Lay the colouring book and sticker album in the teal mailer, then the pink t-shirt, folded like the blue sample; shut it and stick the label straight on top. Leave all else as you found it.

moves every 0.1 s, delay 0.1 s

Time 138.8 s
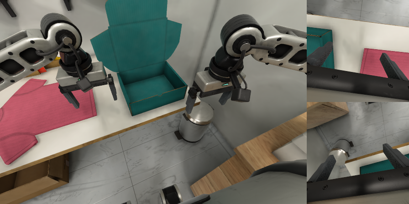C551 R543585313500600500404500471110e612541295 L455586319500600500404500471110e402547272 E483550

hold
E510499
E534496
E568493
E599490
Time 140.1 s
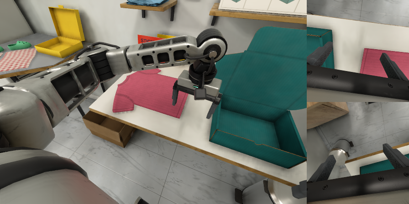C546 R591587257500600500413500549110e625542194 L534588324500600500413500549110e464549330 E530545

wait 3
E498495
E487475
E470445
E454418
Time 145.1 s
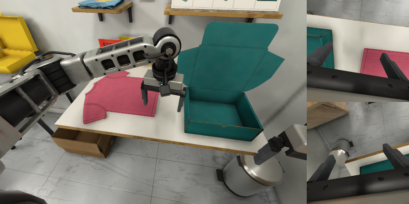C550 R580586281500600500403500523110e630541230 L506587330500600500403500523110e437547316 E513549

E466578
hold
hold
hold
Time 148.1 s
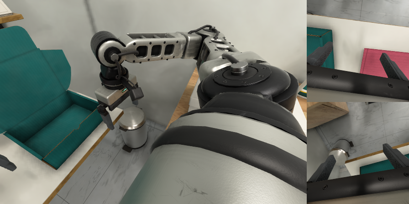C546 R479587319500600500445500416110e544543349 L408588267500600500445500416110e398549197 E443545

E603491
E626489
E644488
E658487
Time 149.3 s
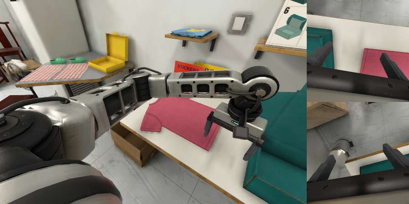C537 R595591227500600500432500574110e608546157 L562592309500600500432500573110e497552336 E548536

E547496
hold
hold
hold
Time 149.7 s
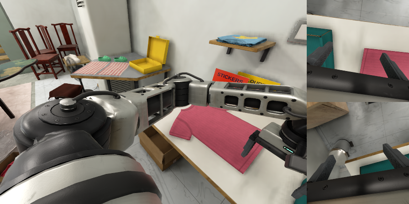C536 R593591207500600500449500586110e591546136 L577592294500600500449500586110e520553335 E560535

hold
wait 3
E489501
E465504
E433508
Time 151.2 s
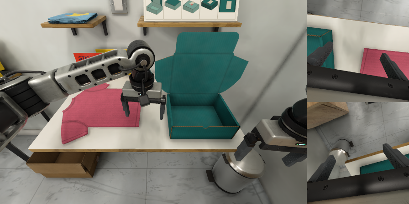C542 R570589292500600500400500507110e628544250 L489589328500600500400500507110e423550303 E504542

hold
hold
hold
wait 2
L492499501502500500500e490494497
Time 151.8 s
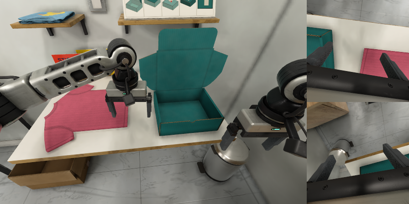C543 R565588297500600500400500500110e626544259 L482589327500600500400500499110e418550298 E500542

L482499503504500500494e481488494
L473498505506500500500e474491489
L467498506508500500493e470496484
L461498507510500500500
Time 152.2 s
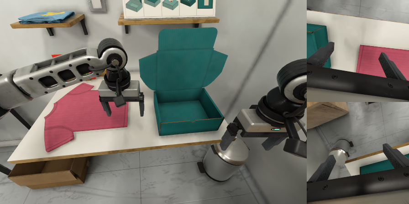C543 R565588297500600500400500500110e626544259 L473589329500600507400500500099e407546293 E500542

L457497507510500500494
L455497508510500500500
L455497508511500500495
L456496508511500500500
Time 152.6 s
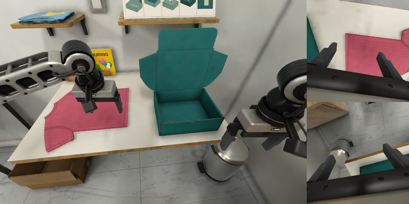C543 R565589297500600500400500500110e626544259 L454588332500597523400500500088e392545280 E500542

L456496508511500500495
L456497508510500500500
L456496508510500500494
L456496508511500500500
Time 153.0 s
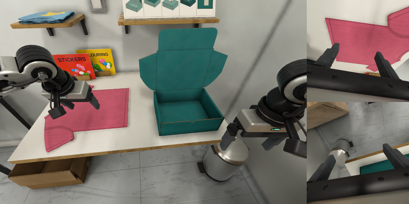C543 R565589297500600500400500500110e626544259 L434586335500592539400500500077e380543264 E500542

L456496508511500501495
L455496507511499501500
L455496507511499500495
L456496507511500500500
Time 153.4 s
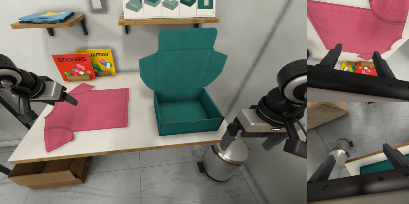C543 R565589297500600500400500500110e626544259 L414584339499584554400500499067e374539247 E500542

L457496507510500500496
L460496507510500500500
L464496506509500500500
L471497504507500500500
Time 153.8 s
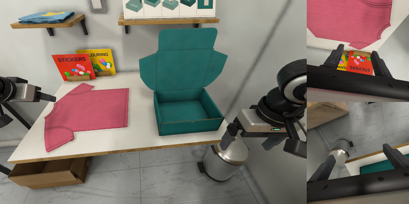C543 R565588297500600500400500500110e626544259 L396582342500575566400500500063e372536237 E500542

L480498503505500500500
L489499502
L497500501501500500497
hold
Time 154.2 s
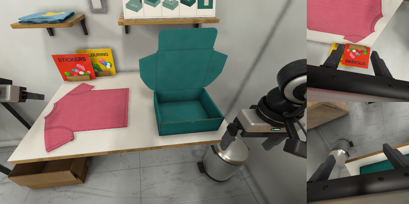C543 R565588297500600500400500500110e626544259 L389582343500571571400500500063e372535234 E500542

hold
hold
hold
E508498
E529492
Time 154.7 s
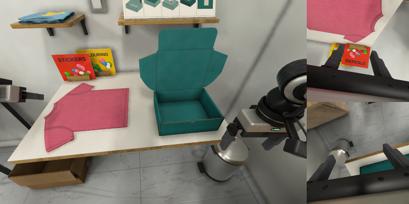C543 R565589297500600500400500500110e626544259 L389582343500570571400500500060e372535234 E500542

E551486
E560484
E547488
hold
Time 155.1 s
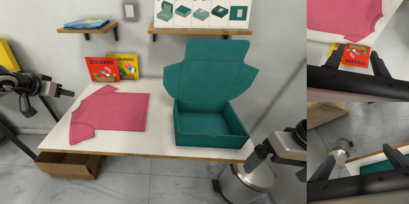C540 R578590282500600500402500520110e630545233 L414583363514570570402500520060e376536260 E512539

hold
hold
hold
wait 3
B506500506
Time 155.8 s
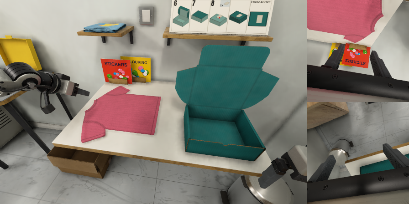C539 R581590277500600500403500526110e630545225 L423583368518570569403500526060e378536267 E515538

B518500520
L499501501 B533501536
L499502501499499500500 B545502549
R499500502 L499501501 B553503557
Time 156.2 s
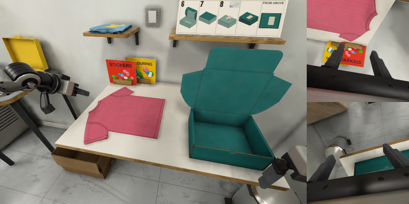C539 R581590277500600500403500526110e630545226 L422583368518570569403500526060e378536268 E515538

L499500501 B557503561
R500500501 B557503561
B552503557
B542502547
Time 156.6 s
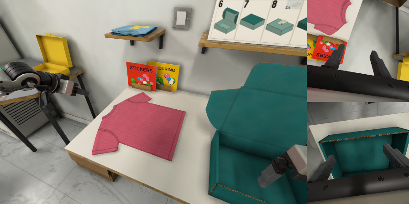C539 R581590278500600500403500526110e630545231 L422583368518571568403500525060e377536267 E515538

B530501534
B516501518
R500500498 L502499499 B504500502
B499500490
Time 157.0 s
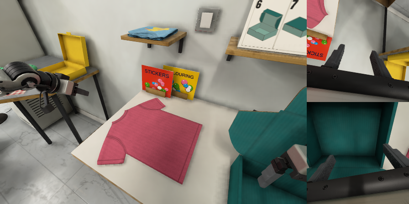C539 R581590277500600499403500526110e629545225 L422583368518571568403500525060e378536267 E515538

L501499499 B499500480
B500500471
R501500500 L501501501500501500500 B500500461
B500500453
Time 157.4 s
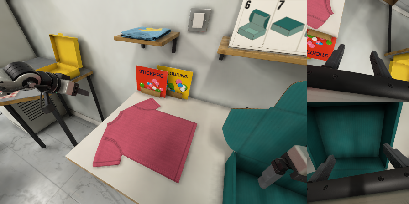C539 R581590277500600500403500526110e630545225 L422583368518571568403500525060e378536267 E515538

B500500445
R500500500 L500500501 B501500438
L501500501 B501500432
B500500428
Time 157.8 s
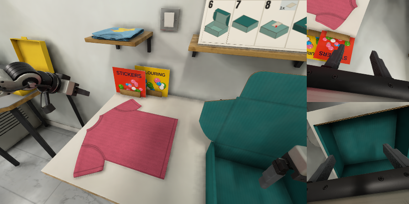C539 R581590277500600500403500526110e630545225 L423583368518571568403500526060e378536268 E515538

R500500499 B500500425
B500500423
B500500422
B500500422
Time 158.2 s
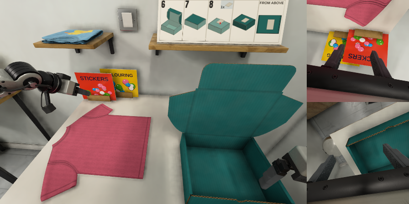C539 R581590277500600500403500526110e630545225 L423583368518571568403500526060e378536268 E515538

B500500424
B500500427
B500500432
B500500437
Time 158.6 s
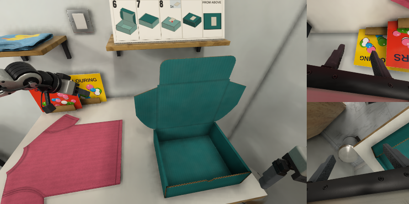C539 R581590277500600500403500526110e630545221 L423583368518571568403500526060e379536271 E515538

B500500444
B500500452
L499500499 B500500460
R500500501 B500500469
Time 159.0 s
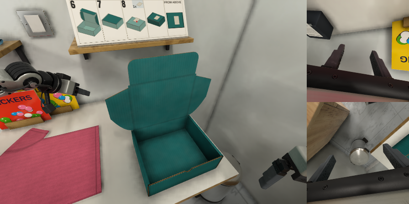C539 R581590277500600500403500526110e630545225 L423583368518571568403500526060e378536268 E515538

B500500479
L499500500 B500500489
R499500500
hold
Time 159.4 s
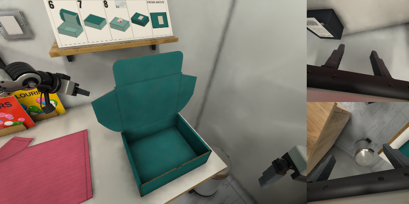C539 R581590277500600500403500526110e630545225 L423583368518571568403500526060e378536268 E515538

hold
hold
E502499
E518495
E548487
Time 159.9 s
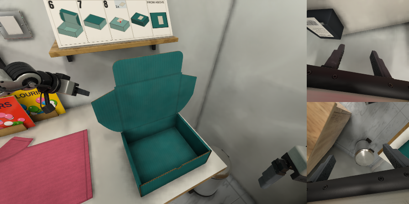C539 R581590277500600500403500526110e630545225 L423583368518571568403500526060e378536268 E515538

E581478
E604472
E610470
E596474
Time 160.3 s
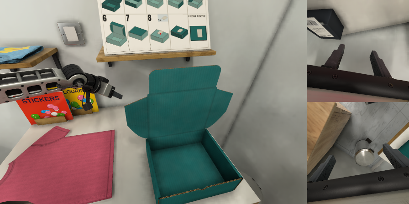C534 R592592252500600500415500552110e624547188 L466585384537571560415500552060e394538301 E532534

E566482
hold
hold
hold
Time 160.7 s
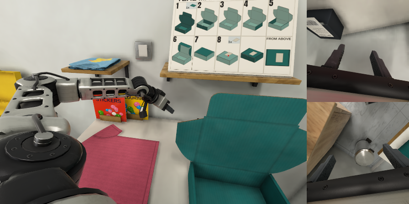C529 R595594220500600500437500578110e604549150 L520587387555571545437500578060e425540332 E551528

hold
hold
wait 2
L499500501500499500500
L497499503499498501500
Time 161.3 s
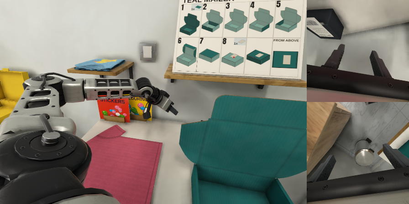C529 R595594219500600500438500579110e603549148 L523587387556571544438500579060e427540333 E552528

L495499504499497501500
L495499504500496500500
L495499504500496501500
L495499504499496501500
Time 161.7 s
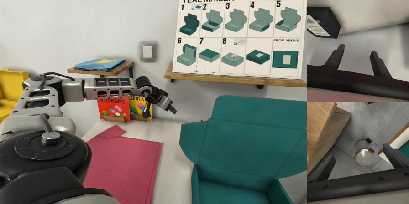C529 R595594219500600500438500579110e603549148 L521587388553572546434500575060e427540333 E552528

L496499505499496500500
L495499505500496501500
L495499504500497501500
L496499503499497500500
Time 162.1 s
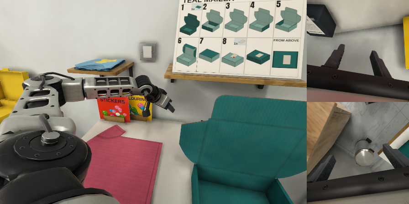C529 R595594219500600500438500579110e603549148 L519586390549573548430500571060e427540333 E552528

L495499504499496500500
L495499504500496501500
L495498504500496501500
L496498504499496500500
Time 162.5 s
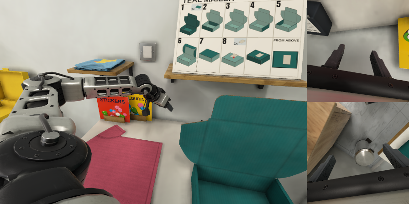C529 R595594219500600500438500579110e603549148 L516586392546573550426500567060e426540333 E552528

L496499504499496500500
L496499504500496501500
L495499504500496501500
L495499504500496500500
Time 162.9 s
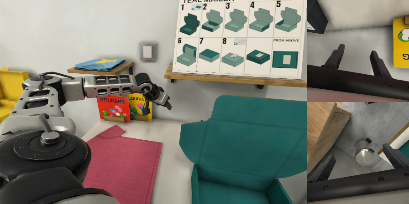C529 R595594219500600500438500579110e602549148 L514585394542574552422500563060e427540333 E552528

L495499504500496500497
L495499504499496501500
L495499504499496501500
L496499504500496500500
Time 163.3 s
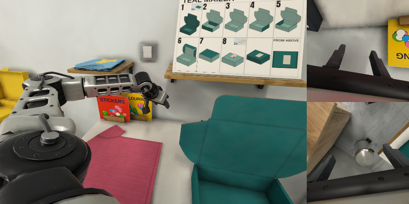C529 R595594219500600500438500579110e603549148 L512585396538575554418500558057e427540333 E552528

L495499504500496500500
L495499504499496501500
L495498504500496501500
L496498503500496500500
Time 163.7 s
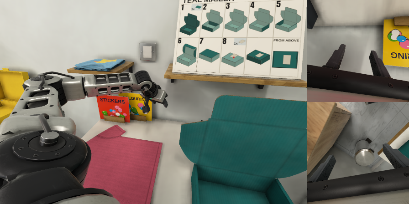C529 R595594219500600500438500579110e603549148 L510584397534575556415500552057e427540333 E552528

L495498503500496500500
L495499504500496500500
L495499504500496500500
L495499504499496500500
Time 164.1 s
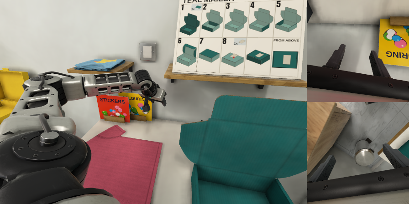C529 R595594219500600500438500579110e603549148 L508583399531575558412500547057e427540333 E552528

L495498504499496500500
L496498503500495500500
L496498503500495500500
L496498504500496500500
